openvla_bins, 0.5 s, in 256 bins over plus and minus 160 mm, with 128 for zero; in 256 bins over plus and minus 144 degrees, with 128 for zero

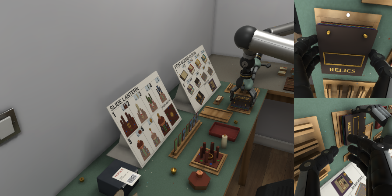R 616 -101 1569, -34 92 -18, -40 -32 -86, 17, tips 0 -18 145, 23 17 146, 0 17 147, -23 17 147. L 545 16 1487, 6 88 46, -86 -19 47, 96, tips 0 60 145, 23 -53 147, 0 -53 146, -23 -54 147. Base. Camera 785, -5 -88 -47

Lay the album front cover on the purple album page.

128 128 128 128 128 128 36 128 128 128 128 128 128 128 128 128 128 128 128 128 127 127 128 128 128 197 128 137 127 128 122 128 128 123 128 128 124 128 128 128 128
